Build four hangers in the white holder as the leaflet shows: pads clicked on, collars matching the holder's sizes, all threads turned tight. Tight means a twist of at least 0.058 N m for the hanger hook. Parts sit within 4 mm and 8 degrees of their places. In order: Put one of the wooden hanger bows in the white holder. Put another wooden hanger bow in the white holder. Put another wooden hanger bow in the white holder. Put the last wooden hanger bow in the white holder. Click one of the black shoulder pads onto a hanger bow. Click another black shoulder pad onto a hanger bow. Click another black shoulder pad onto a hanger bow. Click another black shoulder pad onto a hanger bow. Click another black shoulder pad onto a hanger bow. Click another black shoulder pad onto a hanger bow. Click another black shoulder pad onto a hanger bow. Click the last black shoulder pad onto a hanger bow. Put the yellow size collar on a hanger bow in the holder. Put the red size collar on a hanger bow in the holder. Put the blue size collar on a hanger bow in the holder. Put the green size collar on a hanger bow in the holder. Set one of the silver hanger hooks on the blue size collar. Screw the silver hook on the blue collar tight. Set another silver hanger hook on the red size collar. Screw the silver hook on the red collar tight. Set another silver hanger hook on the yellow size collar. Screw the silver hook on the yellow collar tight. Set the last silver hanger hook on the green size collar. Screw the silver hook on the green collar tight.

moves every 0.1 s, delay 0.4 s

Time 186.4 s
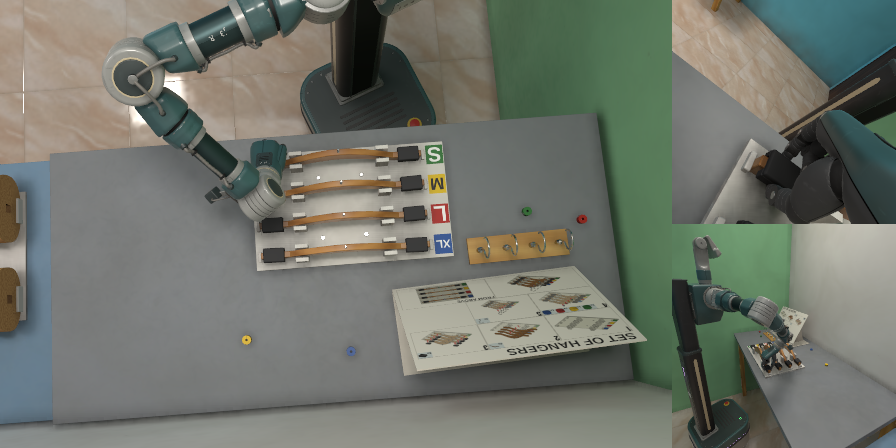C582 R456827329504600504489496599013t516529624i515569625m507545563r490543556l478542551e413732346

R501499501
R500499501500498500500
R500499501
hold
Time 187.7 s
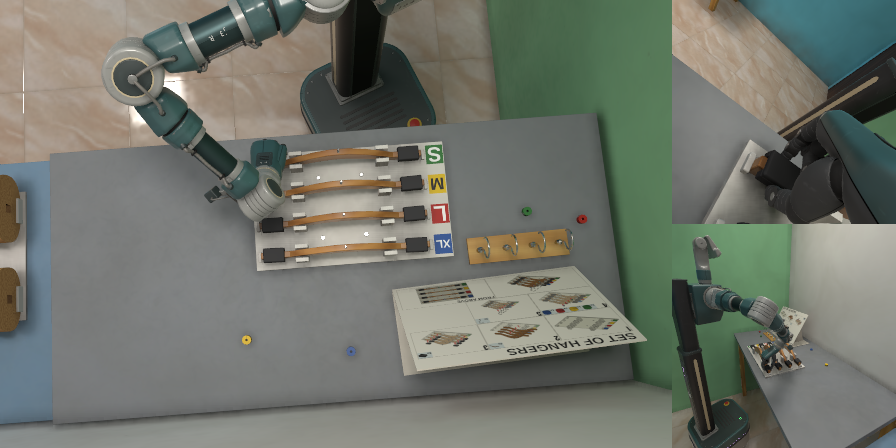C582 R456827330504600505492496600015t516527624i515570625m507545563r490543556l478542551e413731346

R500482501500501500500t500494500i501503500m500498507r500498506l500499504
R500477498500502500500t500498500i501499500m500499507r500499504l501498506
R499478492500506499500m500500506r500500503
R498483485500510499500i500498500r500500502l501499502
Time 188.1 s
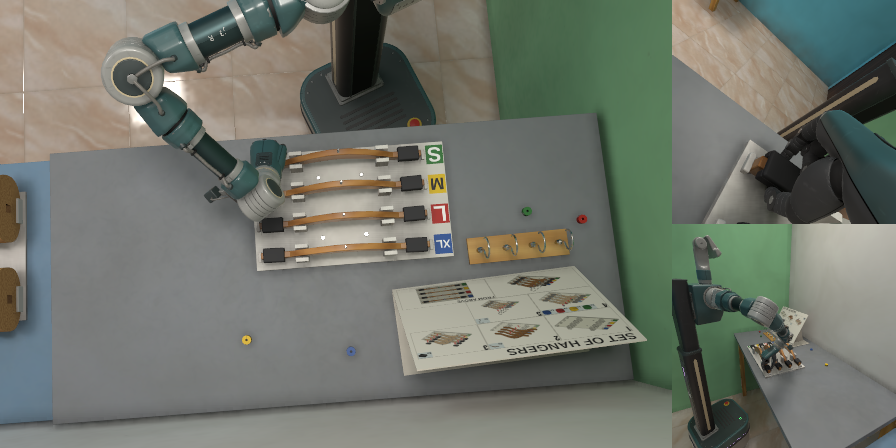C582 R456827330504600505492496600019t515525624i514573625m507545563r490542556l478542551e413731346

R497490477499514499500r500500502l500500502
R497496472499517499500m499500501r500500502
R496500470499519498500r500500502
R496501470499519498500r500500502
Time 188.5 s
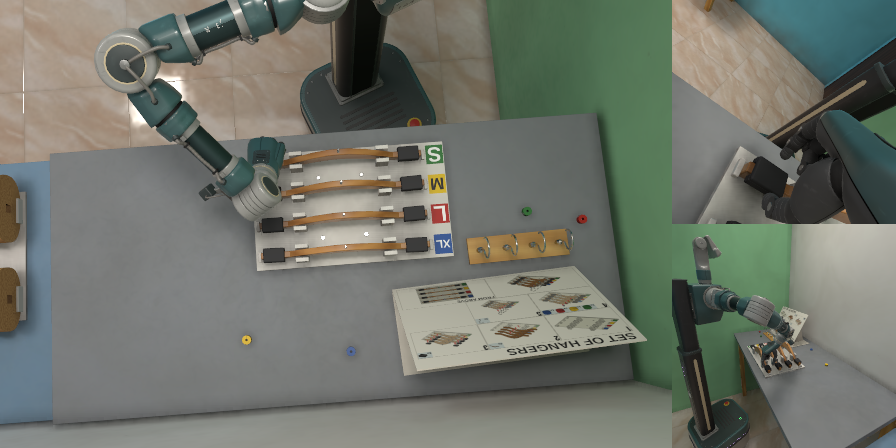C582 R456819328505600504495496600025t515519624i515575625m507543572r490540561l478540557e411730351

R496501470499519498500r500500502l501499501
R496500470499519498500
R496500471499520498500
R496500471498519499500
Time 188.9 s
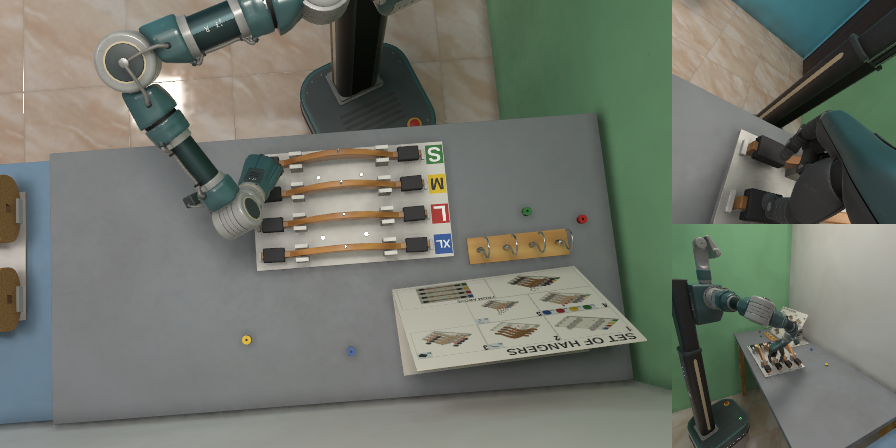C582 R455816317508600502519496598024t515519624i515574625m506544574r490540564l478540559e412730350

R496500471498519499500
R496500471498519499500
R496500471498519499500
R496500471498519499500
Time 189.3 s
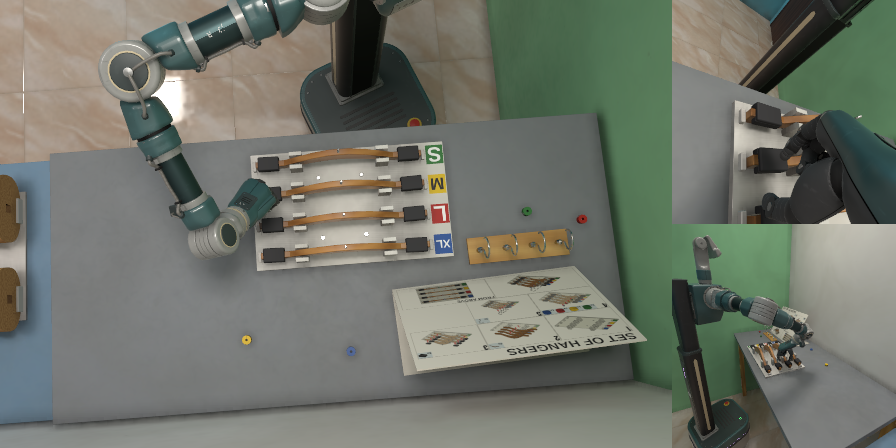C582 R453817304511599499545496589024t515519624i515574625m506544574r490540566l479539560e413731346

R496500471498519499500
R496500471498519499500
R496500471497519499500e505500489
R497500471497519499500e506499489
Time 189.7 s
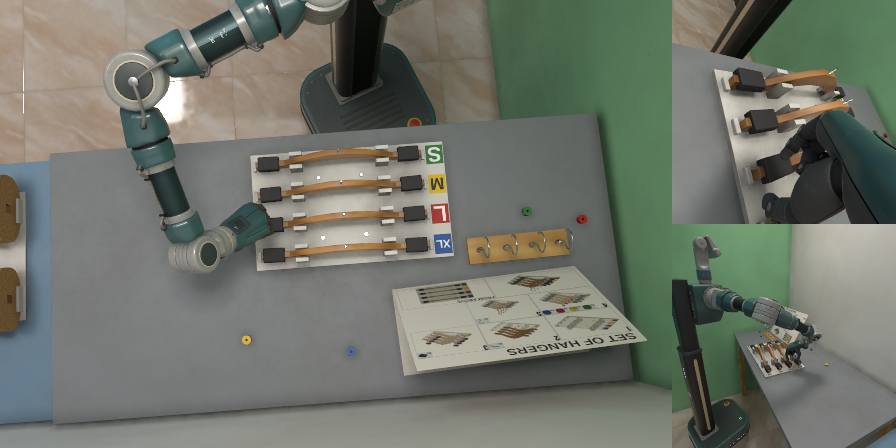C582 R451817291511599494568497573024t515519624i515574625m506544574r490540566l479539560e415732342

R496500471497519500500e506500489
R497500471498519500500e506502489
R496499471498520500500e506503489
R497499471498519500500e507502489
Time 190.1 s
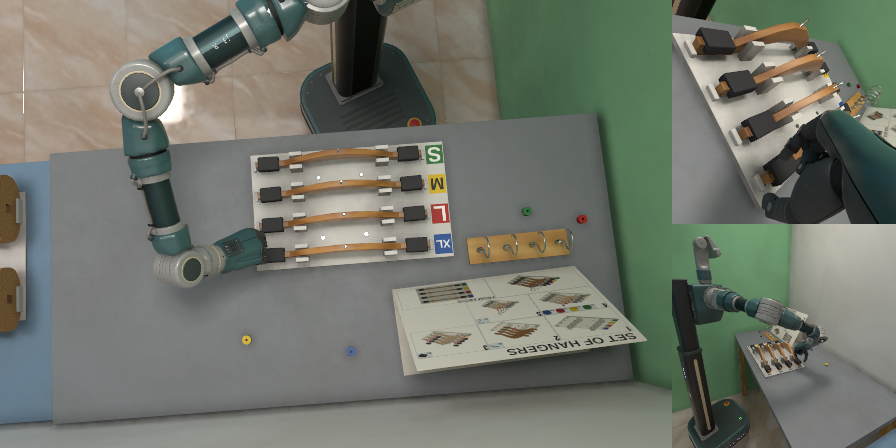C582 R450818278510599489585497552024t515519624i515574625m506544574r490540566l479539560e417733338

R497500472497519500500e506500489
R497500471497519500500e508501489
R496499471498519500500
R497499471498519501500
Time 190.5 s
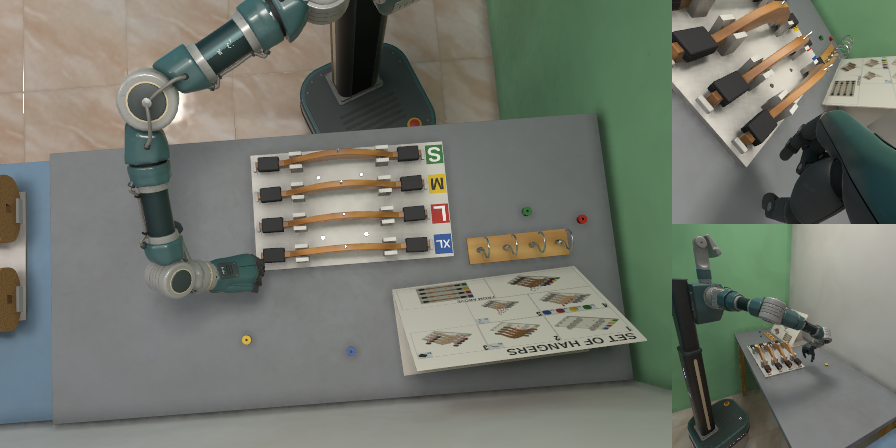C582 R448818265506598484596498526024t515519624i515574625m506544574r490540566l479539560e420733334

R497499471498519501500
R497499471498519501500
R497501472498519501500
R498503474498518501500e510512491
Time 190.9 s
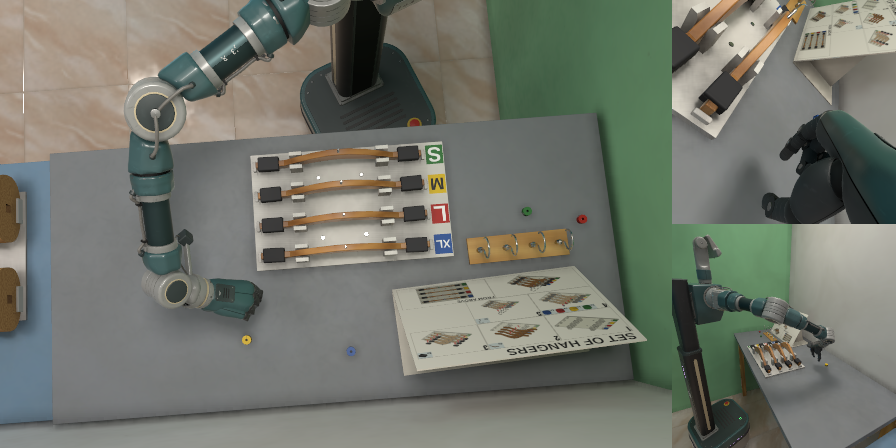C582 R446819252501598480600499499024t515519624i515574625m506544574r490540566l479539560e423733330

R498508481498514501500e508517493
R498513488498509501500e509516492
R499512494e508514493
R501509499499501500500
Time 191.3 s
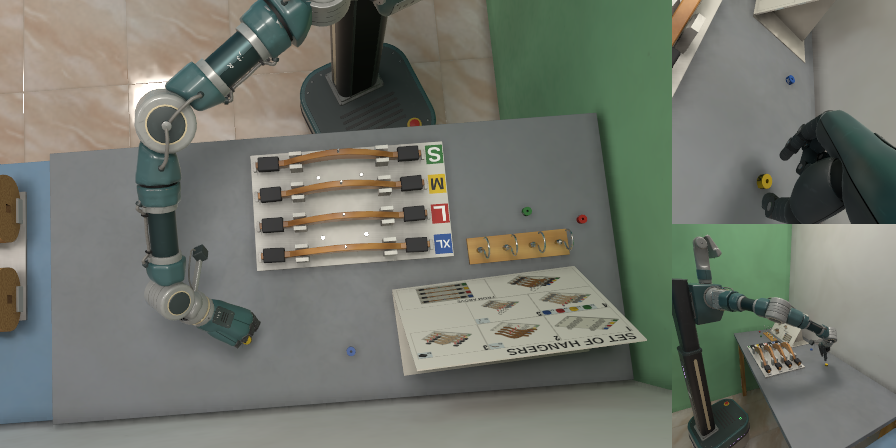C582 R445819239494597478596500472024t515519624i515574625m506544574r490540566l479539560e427734326

R501505502
R501501502
hold
hold
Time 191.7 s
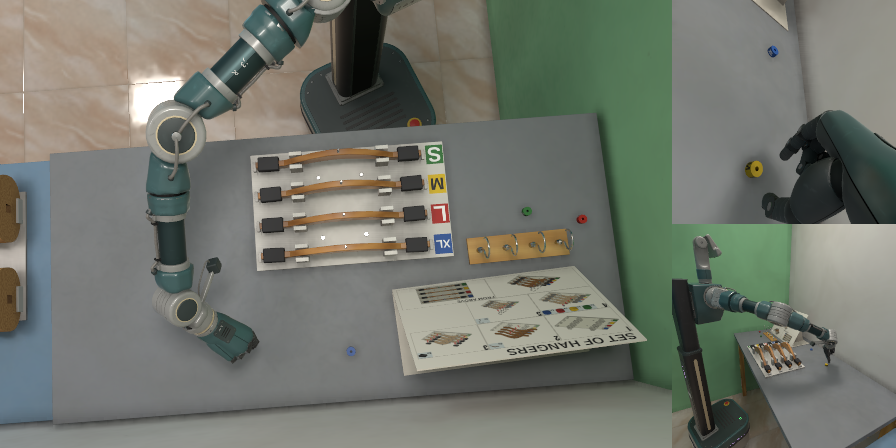C582 R444824232490597478591500458024t515519624i515574625m506544574r490540566l479539560e430740323

hold
hold
R501498502
R502497502
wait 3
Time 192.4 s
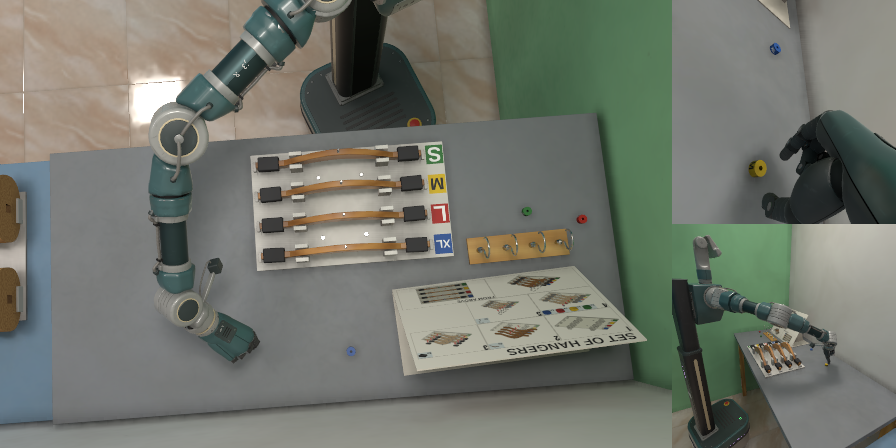C582 R444826232490597477591499458024t515519624i515574625m506544574r490540566l479539560e430741323

R502503502t500501500i500499500
R504507503t501511498i501489498m500500499r500500499l500500499
R506512503500501501500t500502500i500498500m500500501r500501500
R506515502t500509499i500491499m501500500r500500499e507513495
R505515502t499497501i499503501m500500501r500500501e507517495
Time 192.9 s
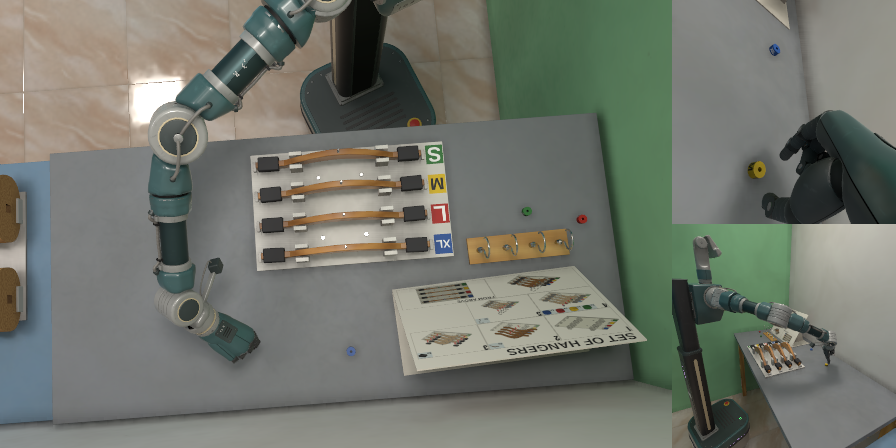C582 R444825232490597477591499458024t515519624i515574625m506544574r490540566l479539560e430741323

R502514502e507516497
R502509502500500500500l500500501e506513497
R501505502i500502500
hold
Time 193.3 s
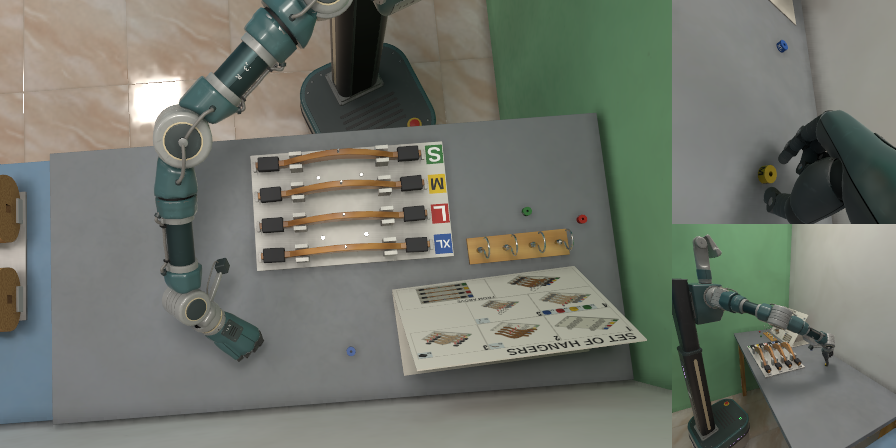C582 R446831232489597478591500458014t516526623i516567625m506543574r490540565l479539559e431743323

hold
Rt501499500
Rt501498500
Rt501502500i500498500
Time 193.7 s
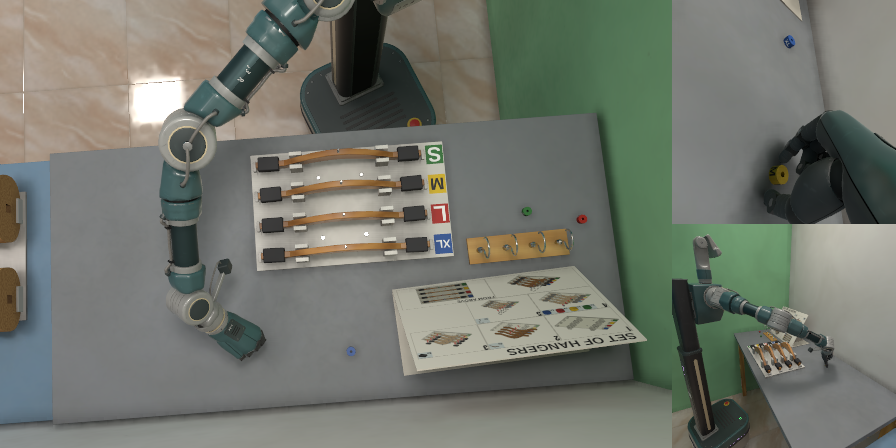C582 R446835232489597478591500457019t515523624i515571625m506543574r490540566l478539560e433747322

Rt501508500i500492500
Rt500511500i500489500
Rt500511500i500489500
Rt501503500i501495499r500500499l501500499
Rt501506498i501492497m500500497r500500497l501500498
Rt502509497i502489496l501500497
Rm500500497r500500497
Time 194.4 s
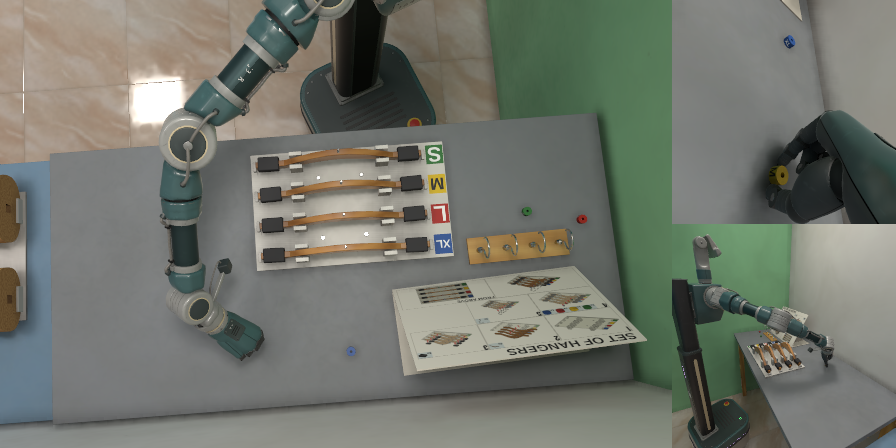C582 R447835232490597478591500458008t515531624i515564626m506543574r490540566l478539560e433747322

Rt501506498m500500497r500500497l501500497
Rt500503499i500498499m500500497r500500497
R501499501i500498500m500500497r500500497l501501498
Rt500502500m500500497r500500497l500500498
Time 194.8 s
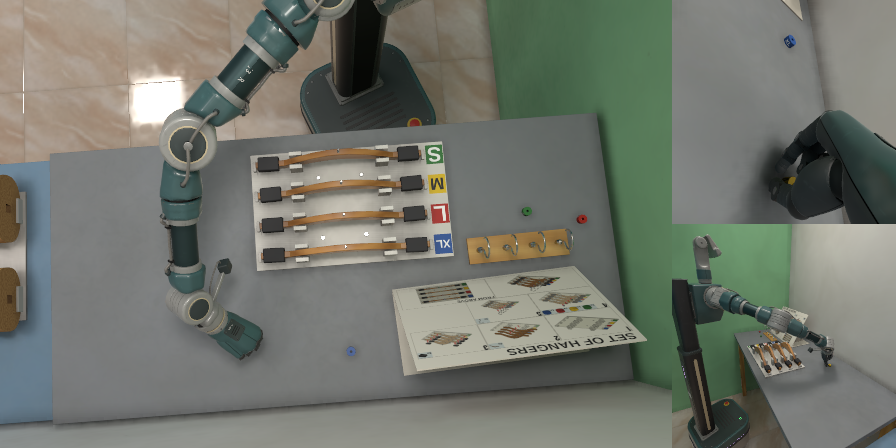C582 R446835232489597478591500458000t515538622i517555623m506543572r490540564l479539558e433748322

Rt499494503i498507503m500500506r500500505l499500505
Rt500495503i499506503m500500503r500500504l500500503
R501497502t500492502i499508502m500500503l500500503
R500495502t500489501i499511501m500500502r500500502l500500502
R500489502t500487500i499513500m500500502r500500502
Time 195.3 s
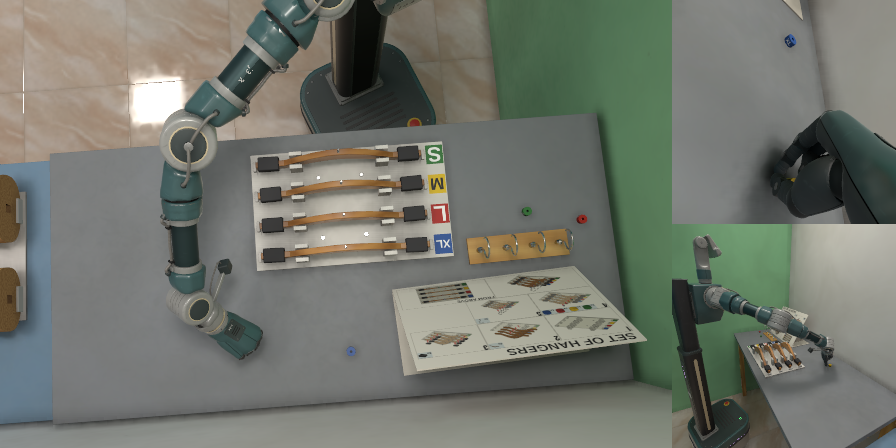C582 R446835232489597478591500458000t516540622i517553623m506544568r490540560l479539554e433748322

R499483502t500490500i499511500m500500502
R498480503500500500500m500500501
R497481504
R496484504
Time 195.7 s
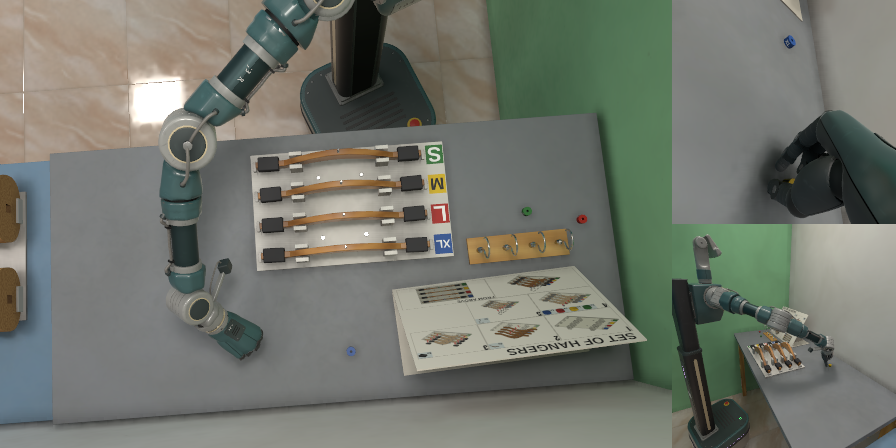C582 R446834232489597478591500458005t515533624i516561625m506543572r490540564l479539558e432747322

R498490504
R499495503
hold
hold
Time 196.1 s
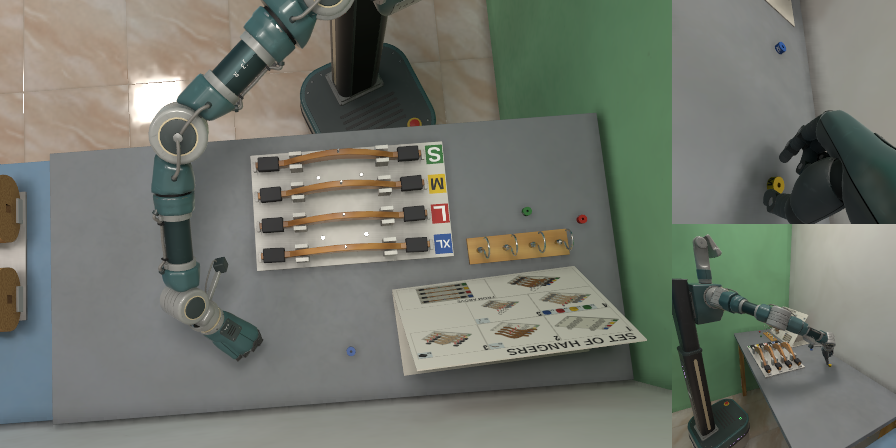C582 R445827233489597478591500458020t515523624i515571625m506543574r490540566l478539560e429743325

R500498500501501500500
R500496500502504499500
R499495499503509498500
R498494498505512497500
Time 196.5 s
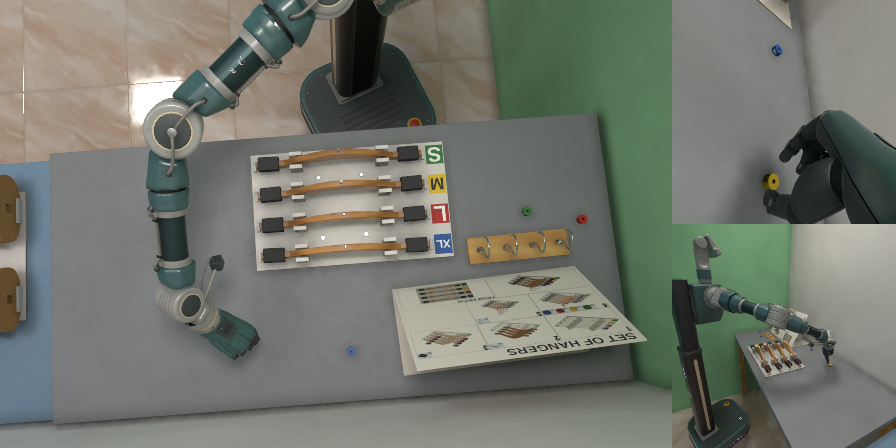C582 R444825233489597478591500458020t515523624i515572625m506543574r490540566l478539560e428742326

R498493497506515496500
R498492496506516495500
R497491496506516495500
R497491496505516494500
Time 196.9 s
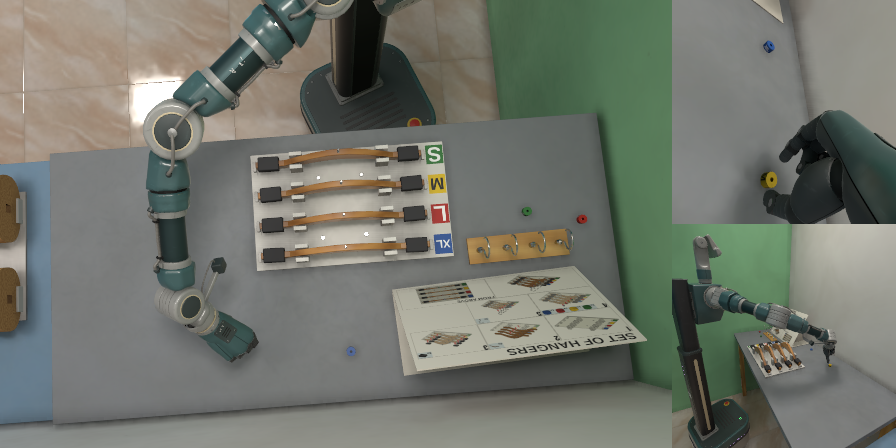C582 R444824233489598482587500450020t515523624i515572625m506543574r490540566l478539560e428742325

R498494497505516494500
R497498498504514495500
R498503498503511497500
R499509500502507498500
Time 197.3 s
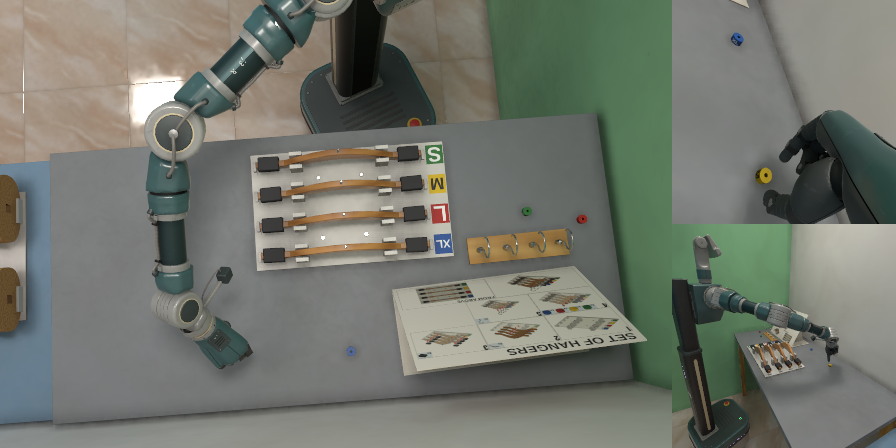C582 R443821231494600493573500432020t515523624i515572625m506543574r490540566l478539560e429741324

R501510501501503499500
R501508501
R501504502
hold
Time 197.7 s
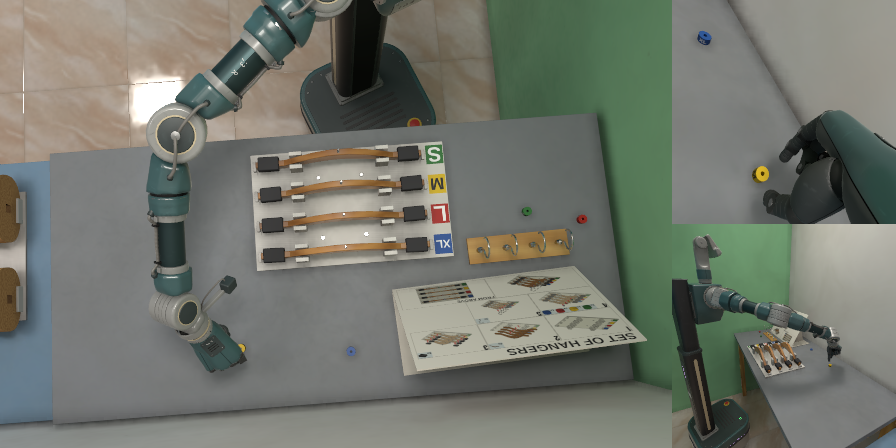C582 R442822229499600499559500419020t515523624i515572625m506543574r490540566l478539560e430741323

hold
hold
R502502500
R503506498500501500500
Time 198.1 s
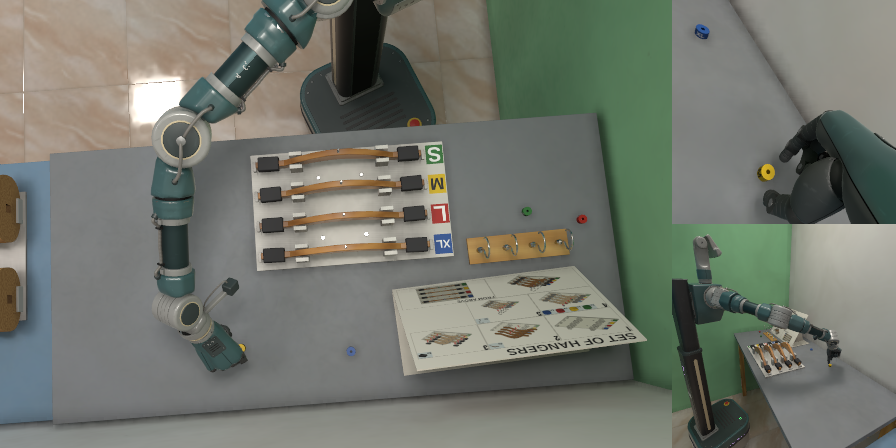C582 R442825229500600500558500419020t515523624i515572625m506543574r490540566l478539560e431743322

R505512496
R505515495
R504515497
R502513500
R502509501
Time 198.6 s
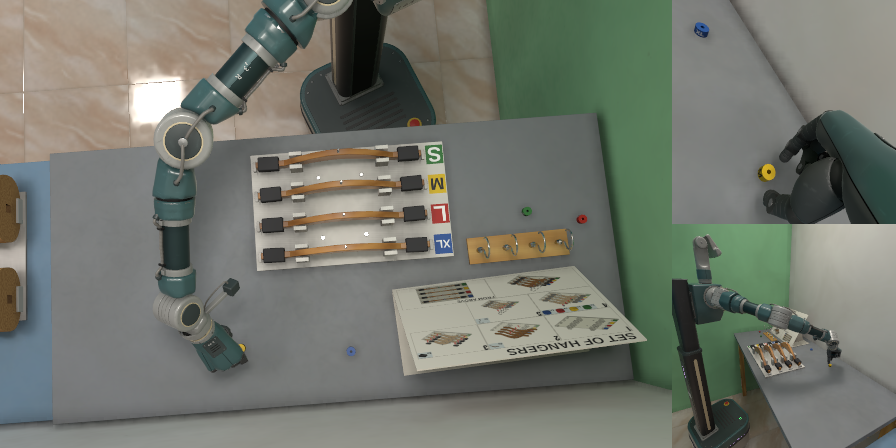C582 R442826229500600500558500418020t515523624i515572625m506543574r490540566l478539560e432744322

R502505502
R501502502
hold
hold
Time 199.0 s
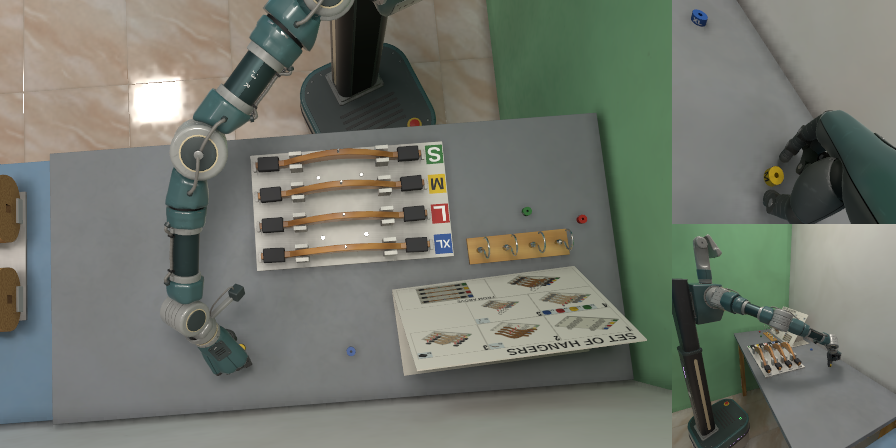C582 R443833227500600500558500418020t515523624i515572625m506543574r490540566l478539560e438749318

hold
Rt499505500i500495500
Rt499511500i500489500
Rt500512500i501489500
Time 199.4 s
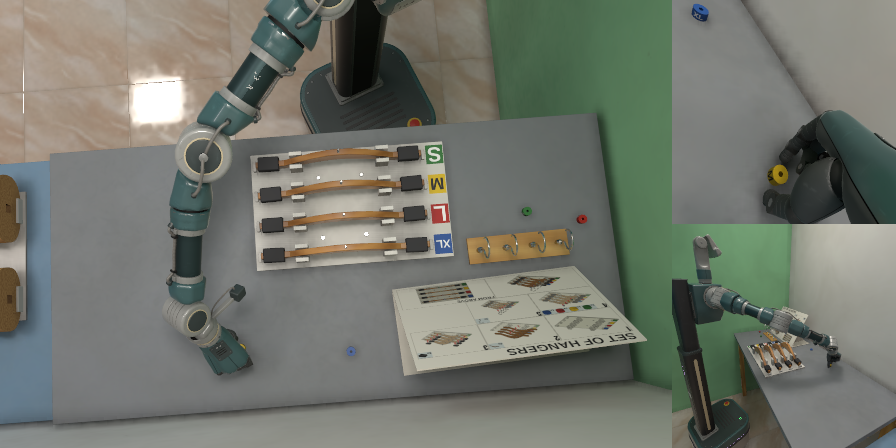C582 R443835226500600500557500418020t516523624i515572625m506543574r490540566l478539560e439751318

Rt500503499i500498499
R502500502t501508498i501494498m500500498r500501498l501500498
Rt501511497i502490497m500500497r500500497
Rt501512497i501489497l501500497
Rm500500497r500500497l501500497
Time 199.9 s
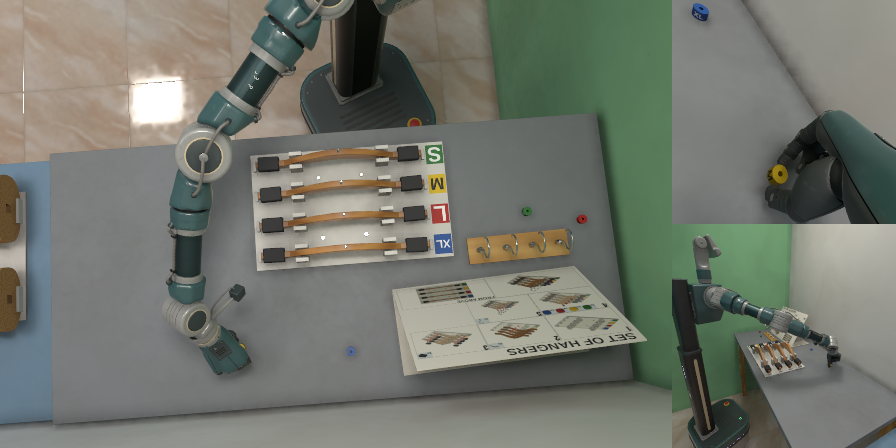C582 R443835227500600500557500418009t515530625i515563625m506543574r490540566l478539560e439751318

Rm500500497r500500497
Rm500500497r500500497l501500497
Rm500500497r500500497
R502496502
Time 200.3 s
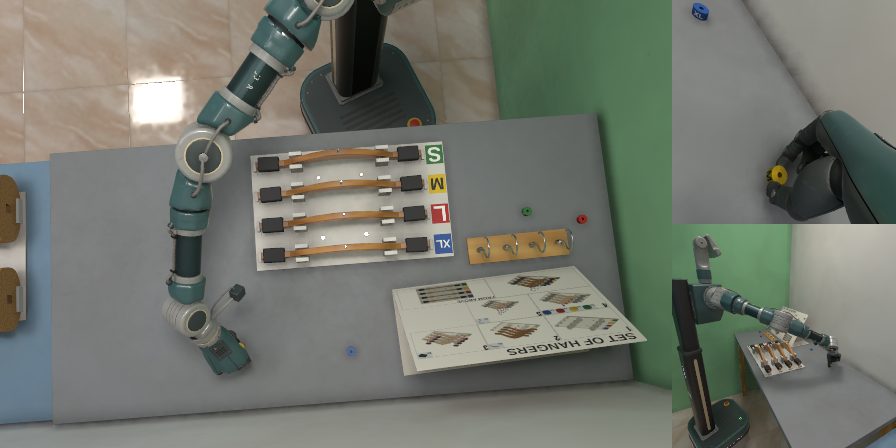C582 R443835227500600500557500418006t515532624i516561625m506543572r490540564l479539558e439751318

R502492502m500500497r500501497l500501498
R503485505500499500500
R505478510500496500500m500500497
R510476518499491500500m500500497r499501499l500501499
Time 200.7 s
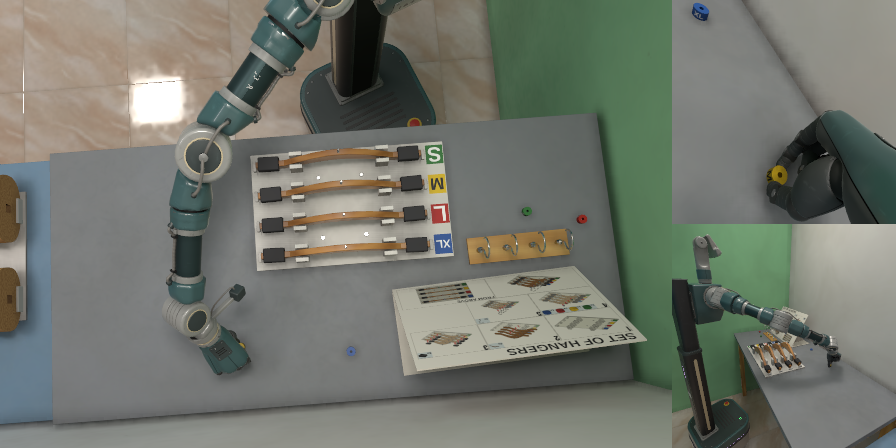C582 R443835227500600500558500418005t515532624i516561625m506544568r491540560l480539554e439751318

R516479526499486500500
R520483531500482500500
R522486533500481500500m500501499r500501499l500501499
R522488534500480500500
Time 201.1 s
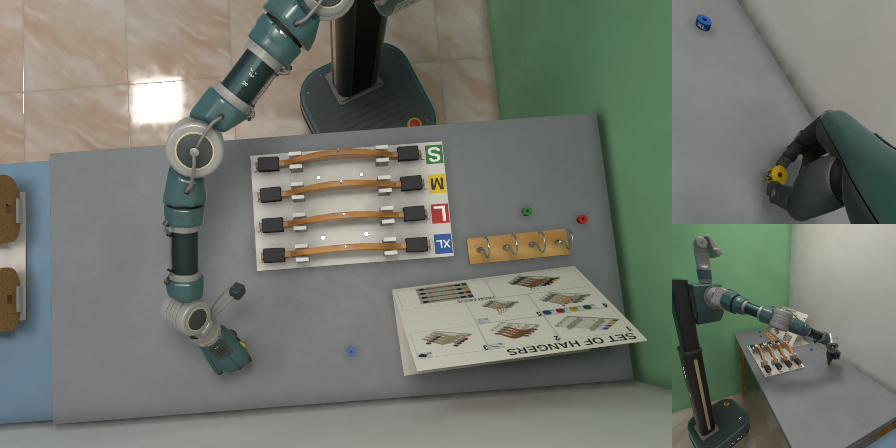C582 R444830228500600500560500420005t515532624i516561625m507544565r491540558l479540552e435747320

R522487534500480499500
R521487534501480499500r500502499
R521488534501481500500
R522488534500481500500
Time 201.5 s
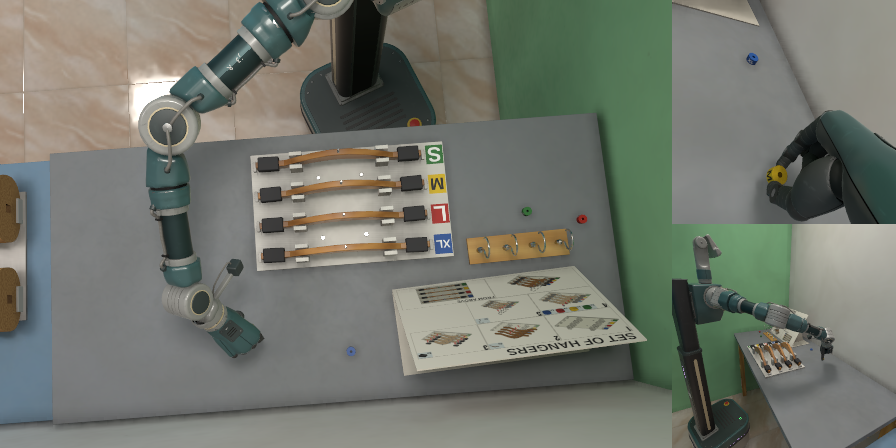C582 R451823239500600499576500435006t515532624i516561625m507544563r490541557l479541552e426740328

R522488534500480500500
R522488534500480500500
R521488534501480500500
R521488534501481500500
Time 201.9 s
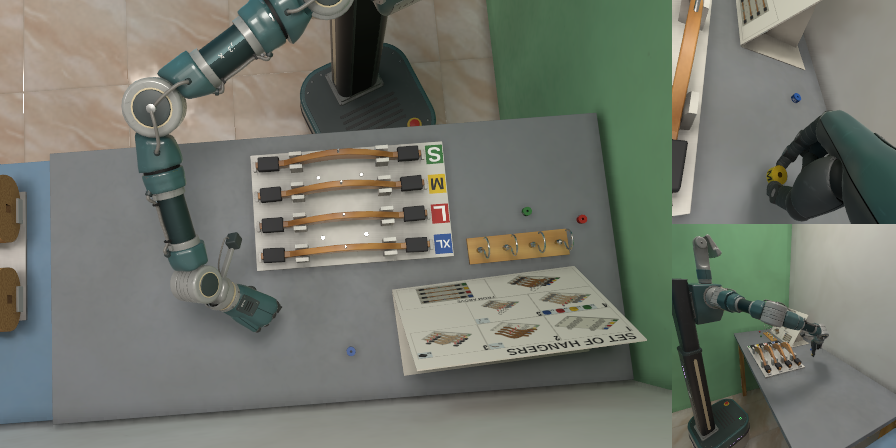C582 R460818253500600500591500459006t515532624i516561625m507545562r490543556l478542551e421736334

R521488534500481500500
R522488534500480500500
R522488534501480500500
R522489534501481500500
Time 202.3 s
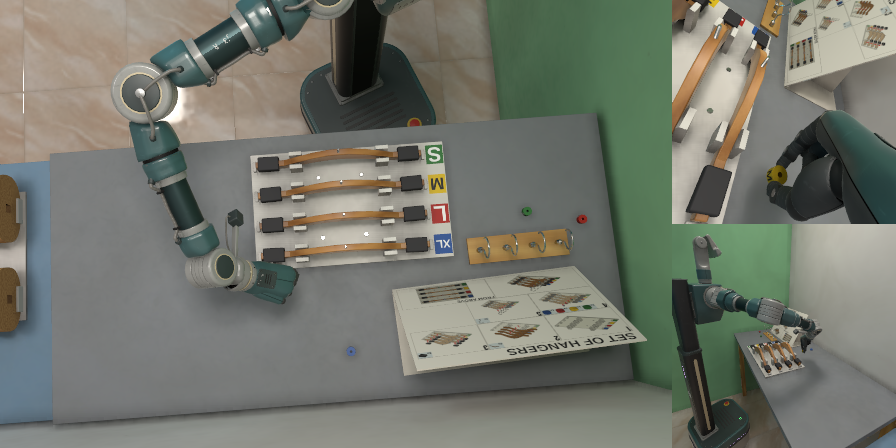C582 R468813267500600499599500487006t515532624i516561625m507545562r490543556l478542551e418733338

R521489533500481500500
R521489534500481500500
R522489534501480500500
R522489534501480500500
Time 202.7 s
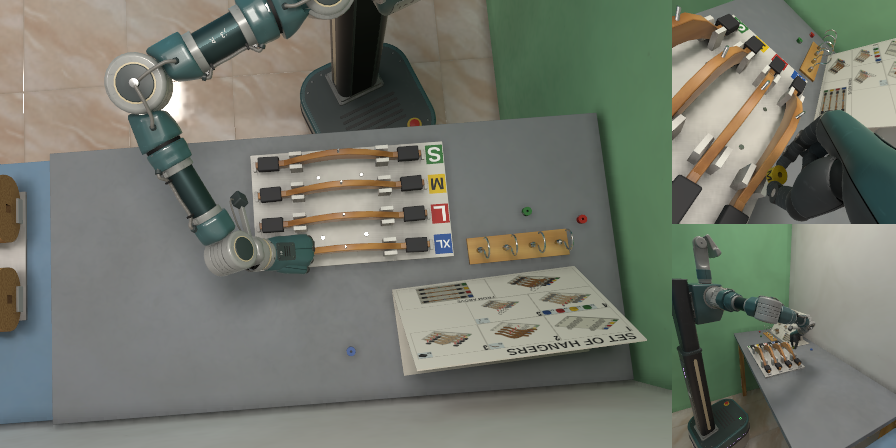C582 R477808281500600500599500515006t515532624i516561625m507545562r490543556l478542551e416731340

R522489533500481500500
R521489533500481500500
R521489534500481500500
R520492531501482500500
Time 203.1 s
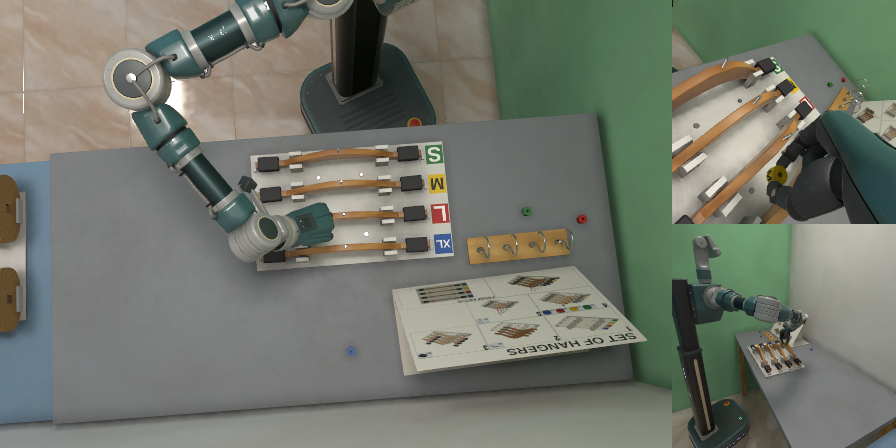C582 R485804295500600500591500542006t515532624i516561625m507545562r490543556l478542551e416730341

R516497525501485500500
R511503517501490500500
R506506510500495500500
R502505505
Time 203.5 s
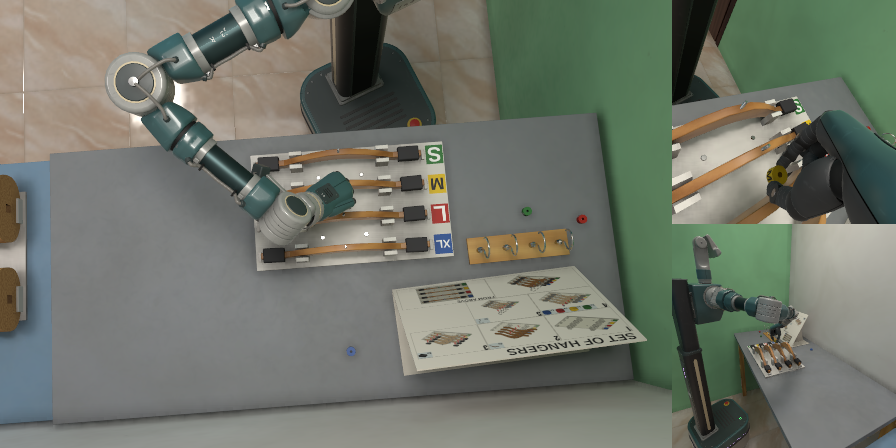C582 R494799309500600500576500566006t515532624i516561625m507545562r490543556l478542551e417731339

R501502502
hold
R501500501
hold
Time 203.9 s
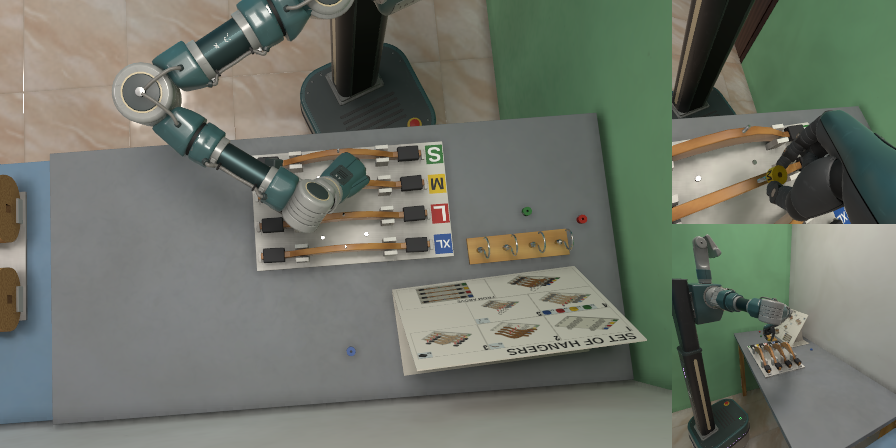C582 R498800316500600500564500577006t515532624i516561625m507545562r490543556l478542551e419733336

hold
hold
R500500501
hold
R500500501
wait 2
R501501501
R501502502
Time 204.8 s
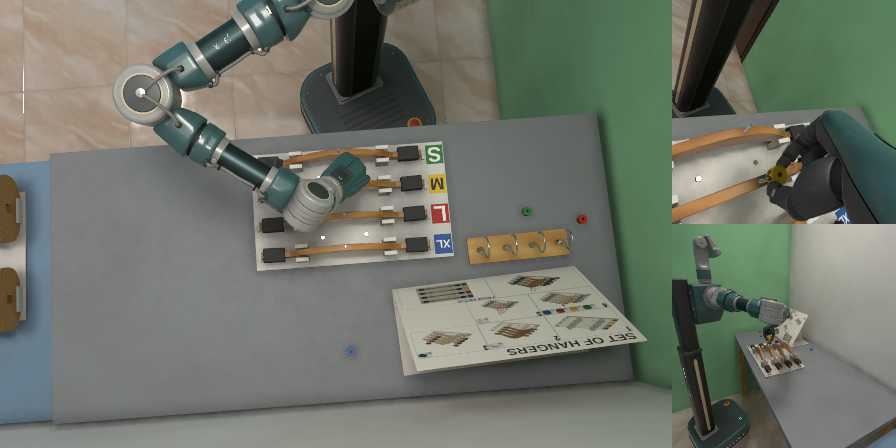C582 R498800316500600500564499577006t515532624i516561625m507545562r490543556l478542551e419733336

R501503502
R501504502
R501506502
R501507502
R500507501
R500505501
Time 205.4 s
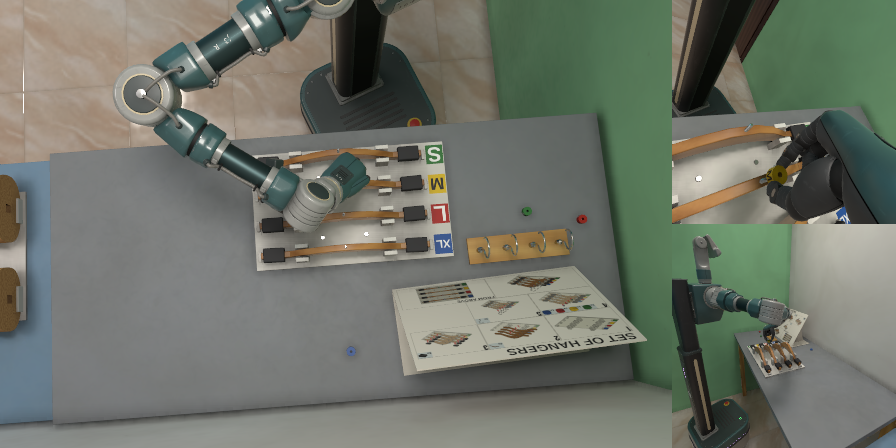C582 R499801316500600500564499577006t515532624i516561625m507545562r490543556l478542551e419733336

R501504501
hold
hold
R500500502
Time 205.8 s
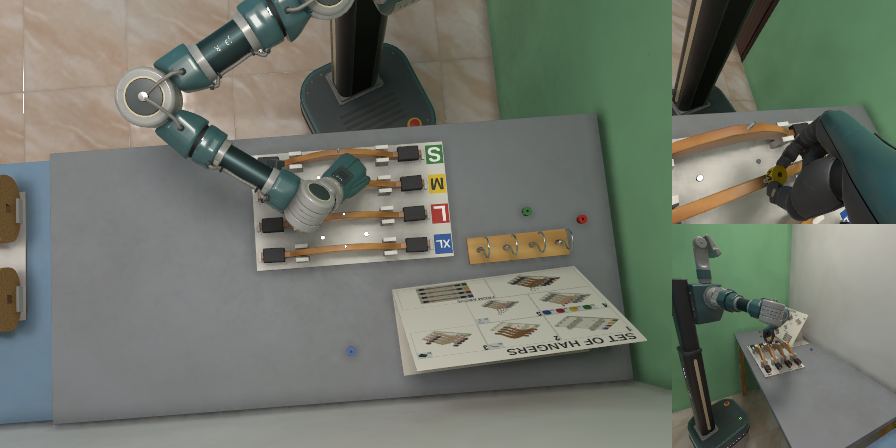C582 R499804316500600501564499577006t515532624i516561625m507545562r490543556l478542551e419734335

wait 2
R501501501
R501503501
R500506501
R500508501
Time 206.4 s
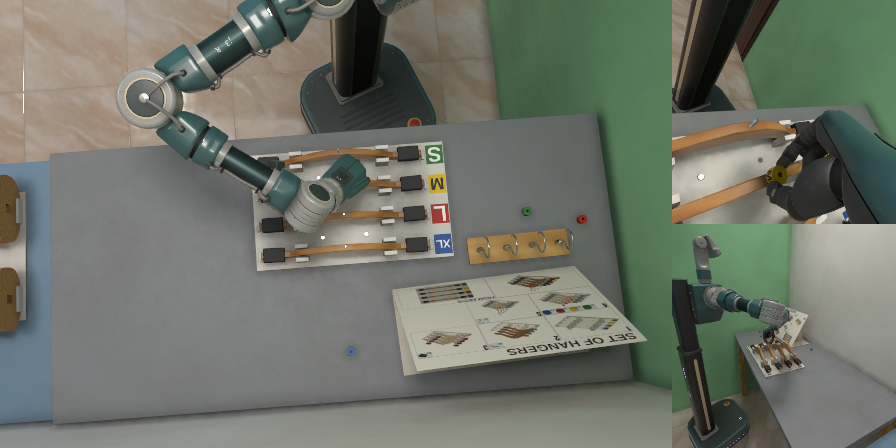C582 R499806316500600500564499577006t515532624i516561625m507545562r490543556l478542551e420735335

R501507501
R501505501
hold
hold
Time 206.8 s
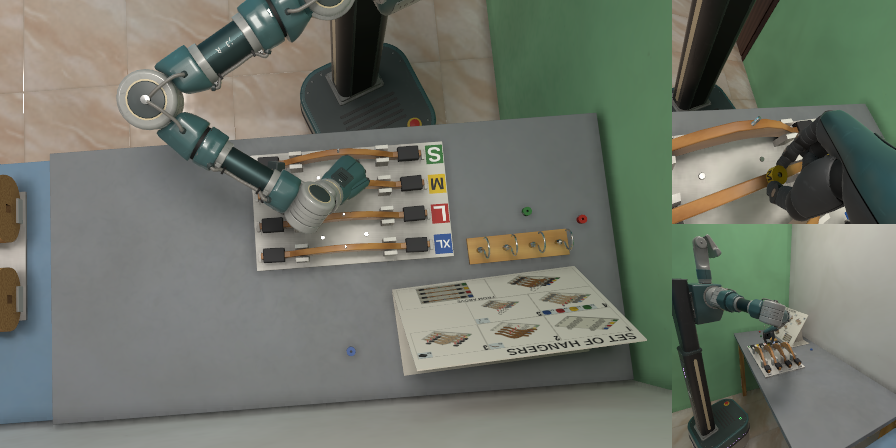C582 R499807316500600501564499577006t515532624i516561625m507545562r490543556l478542551e420735335

hold
Rt500505499i501495499
Rt500499500i500499500
Ri500501500
Rt500498500i500502500
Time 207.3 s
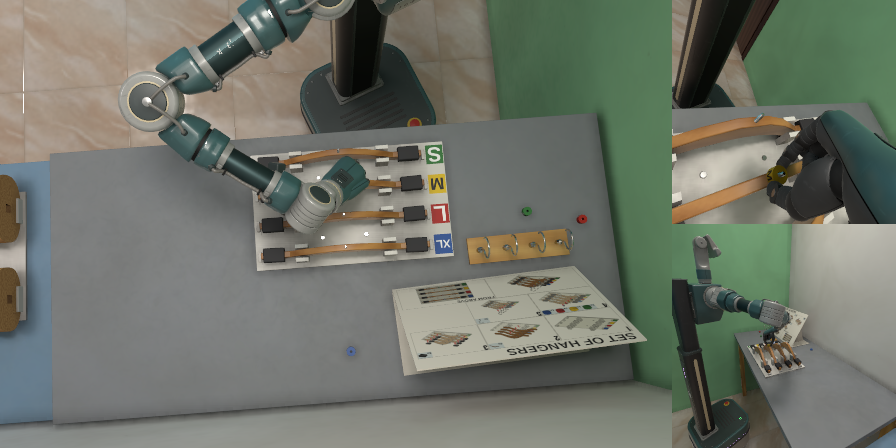C582 R499809316500600501564499577006t515532624i516561625m507545562r490543556l478542551e420736334

Rt500498500i500502500
Rt500498500i500503500
Rt500493500i500506500m500499504r500498504l500499503
Ri500506500m500499506
Ri499505500r500498507l501498506
